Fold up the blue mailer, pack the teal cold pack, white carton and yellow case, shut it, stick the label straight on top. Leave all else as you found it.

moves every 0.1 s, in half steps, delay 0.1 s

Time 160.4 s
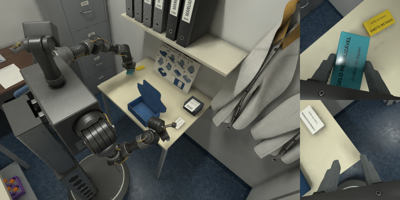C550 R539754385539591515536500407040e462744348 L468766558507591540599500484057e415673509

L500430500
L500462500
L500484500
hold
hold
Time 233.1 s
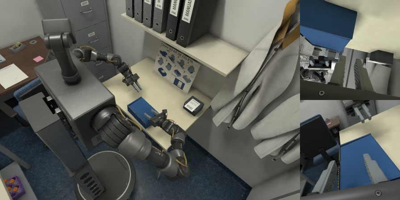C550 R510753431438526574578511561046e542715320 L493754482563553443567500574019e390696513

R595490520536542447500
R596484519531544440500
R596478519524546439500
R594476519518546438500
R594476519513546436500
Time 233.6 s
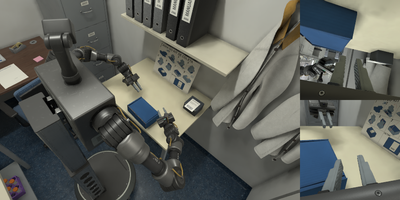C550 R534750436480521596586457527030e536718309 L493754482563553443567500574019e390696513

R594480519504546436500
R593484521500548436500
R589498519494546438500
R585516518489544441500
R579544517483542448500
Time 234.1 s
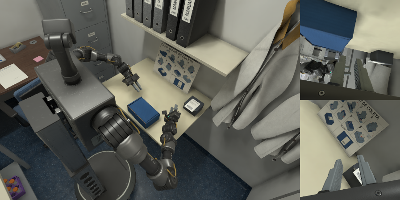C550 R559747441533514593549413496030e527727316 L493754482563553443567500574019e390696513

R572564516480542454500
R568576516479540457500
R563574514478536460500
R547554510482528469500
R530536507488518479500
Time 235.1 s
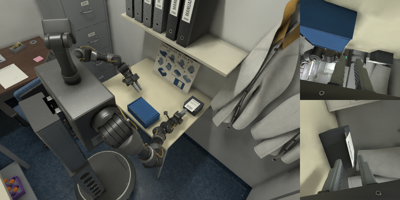C550 R580766446570507571505400505030e515736342 L493754482563553443567500574019e390696513

hold
hold
R501500502
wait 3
R504500503
R509500509
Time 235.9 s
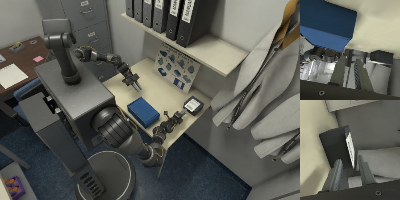C550 R580766446570507571505400505030e515736342 L493754482563553443567500574019e390696513

R518500518
R527502527
R530504530
R530502530
R522502523
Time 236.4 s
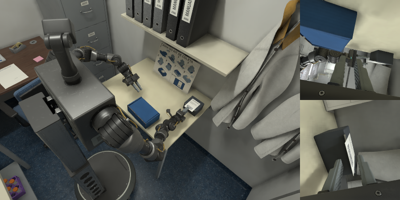C550 R586766452570507571505400505030e516734349 L493754482563553443567500574019e390696513

R516502514
R508500507
R503500501500502500500
hold
R500500500500500500470
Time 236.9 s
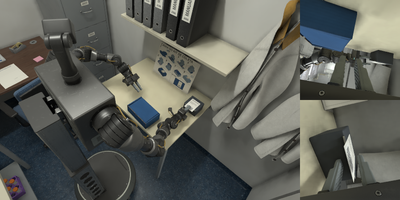C550 R589767454571507570505400505030e517732355 L493754482563553443567500574019e390696513

R500500500
hold
hold
hold
hold
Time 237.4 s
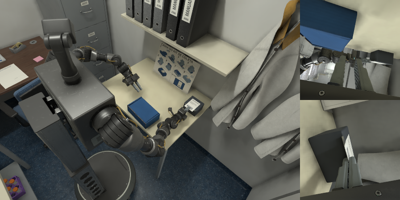C550 R589766454571506571504400505000e517732355 L493754482563553443567500574019e390696513

hold
hold
R500504500499500503500
R499502498
R499492498
R497478495
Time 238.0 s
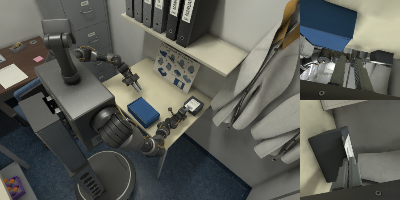C550 R589766454571507571505400505000e517732355 L493754482563553443567500574019e390696513

R489460487e517500458
R480444481
R477436476
R477438476500500500500
R481452480
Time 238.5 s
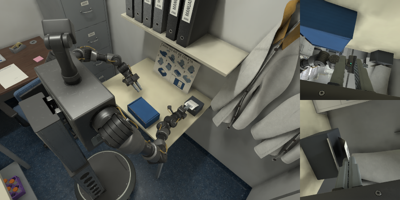C550 R585756451571508570506400505000e521733344 L493754482563553443568500574019e390696513

R488468488
R493486495
hold
hold
R484492508
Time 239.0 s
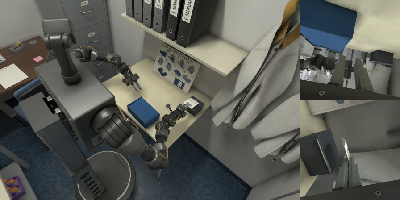C550 R582749448571508570506400505000e522733338 L493754482563553443567500574019e390696513

R462482514
R425474524498502501500
R397472531496504502500
R375480537496504502500
R368492540497504504500
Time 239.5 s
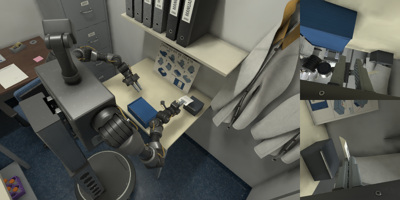C550 R569744452571509570506400506000e515736341 L493754482563553443567500574019e390696513

R370504539497504504500
R375510537497504504500
R387524533499504503500
R402534528499504503500e425504542
R432532520
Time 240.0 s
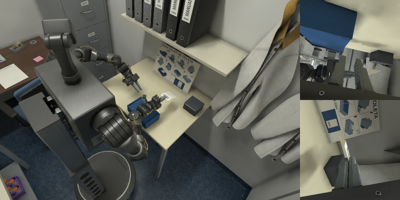C550 R537745462573513567510401509000e492741354 L493754482563553443567500574019e390696513

R455522513498502501500
R480512505
hold
hold
hold
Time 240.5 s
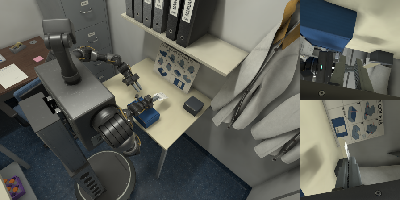C550 R527750465574514566510401509000e484741359 L493754482563553443567500574019e390696513

B496500500
B485500500
B470500500
B456500499
B447500499
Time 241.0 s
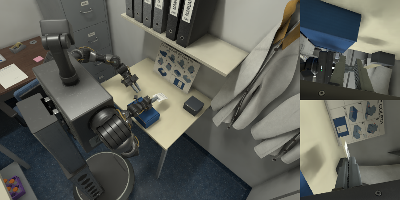C550 R523751462574515566511401510000e479741354 L489755479563553442568501574019e385696509

B443500499
B444500499
B452500498
B465500499
B480500499
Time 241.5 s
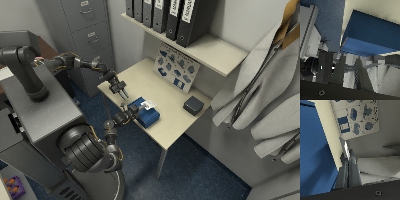C550 R502750441574514566510401509000e459741335 L468754459563553443568499574019e365696490

hold
hold
hold
hold
hold
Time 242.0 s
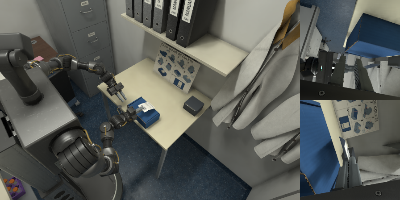C550 R499751438574514565511401509000e455741332 L465755456562553442568500573019e362696487

L511496504501492502481
L531496514503480505500
L562494527506464508500
L587490537508452512500
L600488540508446512500
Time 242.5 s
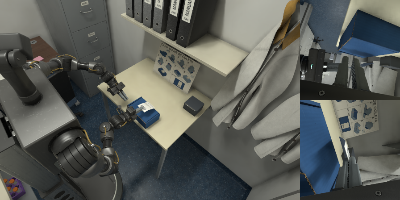C550 R499750438574514565510401509000e455741332 L471754458568556452558500582002e363697486

L597488539506448513500
L574492528504462509500
L547494519504476507500
L521498510502488504500
hold
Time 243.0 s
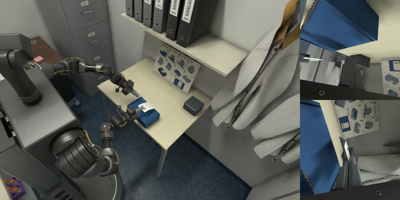C550 R499750438574514565510401509000e455741332 L491751466574564481525500597000e377700483

hold
hold
hold
hold
R500512500
R497524499
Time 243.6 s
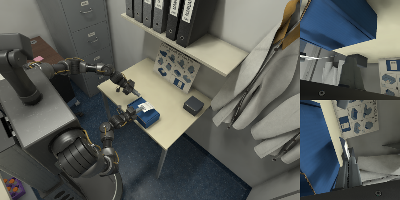C550 R499750438574514565510401509000e455741332 L492751467575564482523500597000e378700482

R490538498
R487548497500498500500
R487548497
R493542495
R496530495
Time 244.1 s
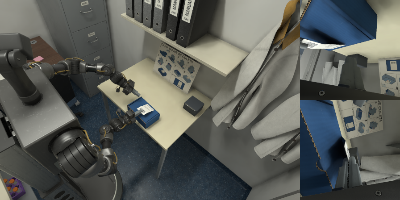C550 R497761438574514566510401509000e452741332 L492751467575564482523500597000e378700482

R498520496
hold
hold
R500500500
hold
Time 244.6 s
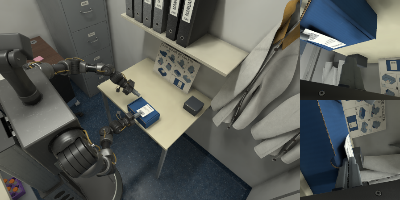C550 R496764437574514566510401509000e451741332 L492751467575564482523500597000e378700482

hold
L516510488500498500500
L535518472500494500500
R500500500 L562530445500492500500e560526464
L580538427500490500500e575530450
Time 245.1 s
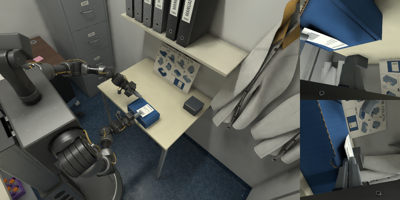C550 R496764437574514566510401509000e452741332 L496754463575564484521500598000e381701480

L574544428500490500500
L553542445500490500500
L528534471
L511524490
L500518500
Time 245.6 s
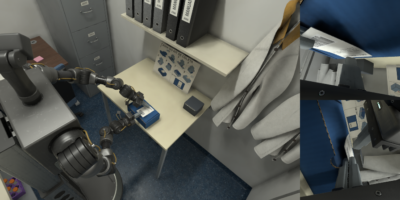C550 R496764437574514566510401509000e451741332 L510764450576564489514500599000e396709469

L500514500
R500496500 L502510499
R498492501500500500512 L500512500
R498490501
R498490501 L496512500
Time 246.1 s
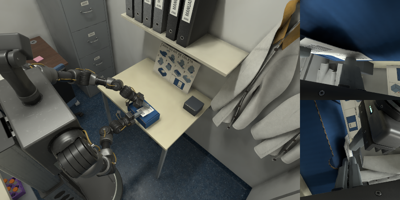C550 R496763437574514566510401509008e452741332 L511765450577563489514500599000e396710467

hold
hold
R496500495
R490500489
R478500477
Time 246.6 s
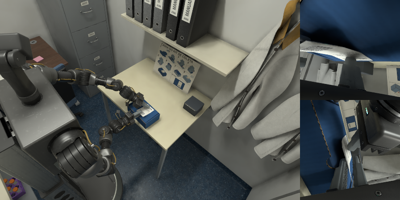C550 R495762437574514566510401509012e451741332 L511765450577563489514500599000e396710467

R471498468
R472490451
R483478439 L498508501
R503466420 L498500501
R517458412e533506413 L495490498
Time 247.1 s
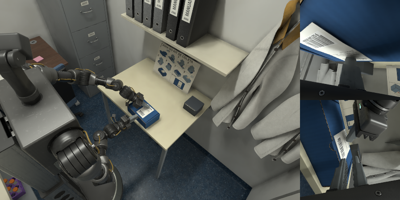C550 R489759425574514566510401510012e449744321 L511765450577563489514500599000e396710467

R520464423 L476484478
R515474448502500499540 L458486460
R506486475502500499540 L458502465
R501494493502500499540 L479514484
R502500499500500500532 L494520496
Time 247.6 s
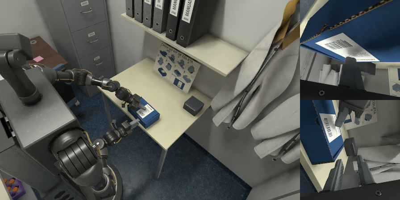C550 R493752411574514566511401509035e455744306 L504763444576564489514500599000e390712469

L502518499
L502508499
L497506499
L496496502
L495486498e499490512
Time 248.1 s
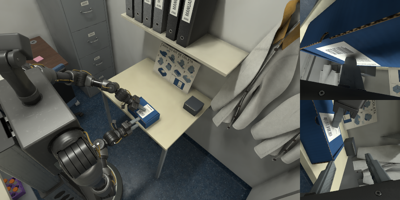C550 R493752411574514566511401509060e455744305 L503765443576564489514500599000e389713468

R501500502 L477482480
L458488460
L460502464
L480512481
L495520494
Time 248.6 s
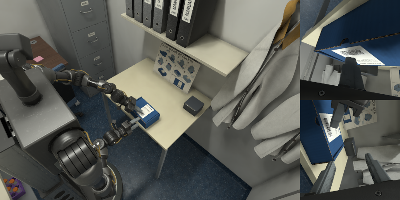C550 R493752411574514566510401509060e455744306 L496764438576564489514500599000e384714469

L502518499
hold
hold
hold
hold
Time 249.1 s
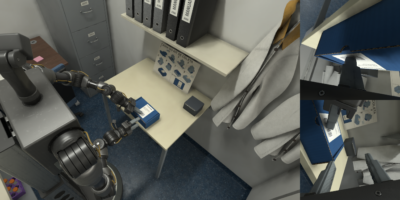C550 R493752411574514566511401509060e455744306 L496766437576564489514500599000e384715468

hold
L499498498501500502500
L496490500501500502540
L490472507501500502540
L478456518501500502540
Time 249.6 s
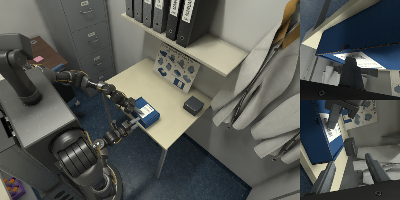C550 R493752411574514566511401509060e455744306 L496764437576564489514500599000e384715468

L453450536500500500540
L428454553500500500540e432460551
L412458566498502501534
L407460570
L409464569
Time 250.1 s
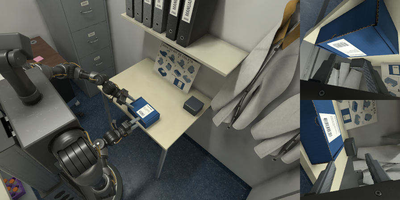C550 R493752411574514566511401509060e455744306 L480753449575565489514500599060e371707479

L415466564500500500500
L438474546
L459484529
L480494514
L494498505
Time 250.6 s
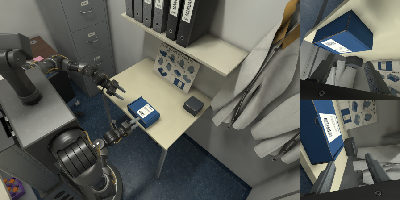C550 R493752411574514566510401509060e455744306 L464746462575565489514500599060e351697486

hold
hold
hold
hold
hold
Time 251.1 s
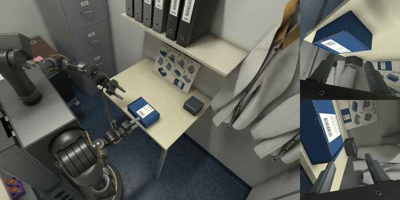C550 R493752411574514566511401509060e455744306 L463746462575565489514500599060e350697486

hold
hold
hold
hold
hold
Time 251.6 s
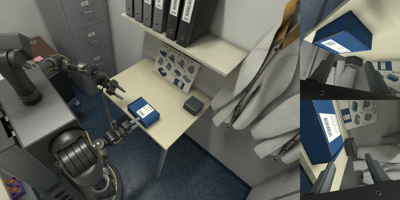C550 R493752411574514566511401509060e455744306 L464746462575565489514500599060e350697486

done
